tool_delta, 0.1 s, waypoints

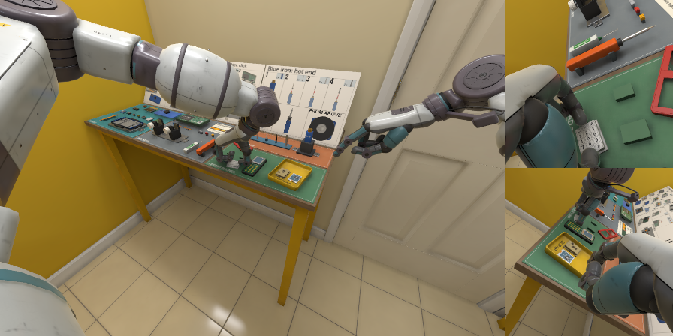R 319 295 443, -10 99 5, -87 -11 49, 0, tips 44 96 117, 40 136 150, 7 50 80. L -69 393 558, 3 100 0, 96 -3 -27, 20, tips 24 -29 133, 25 -85 135, 9 -54 91. Camera 399, 0 59 81, 100 0 0

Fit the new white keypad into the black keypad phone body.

R500500500t500500500i500499500m500500500 L499501480499499506485t500496499i501505499m500501494
